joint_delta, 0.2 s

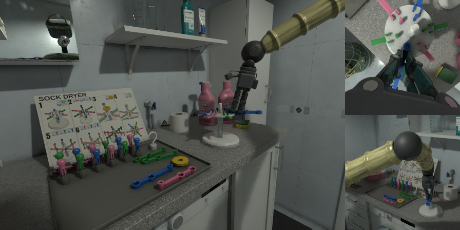R joints 153 60 9 113 107 48 2, 663 -478 162, 21 10 -97, 45 -89 1, 11. Torso joints 753. Base. Camera 326 224 307, 71 -66 -22, -69 -72 -5

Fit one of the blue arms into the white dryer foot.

R499501502500501501494515 B500500500
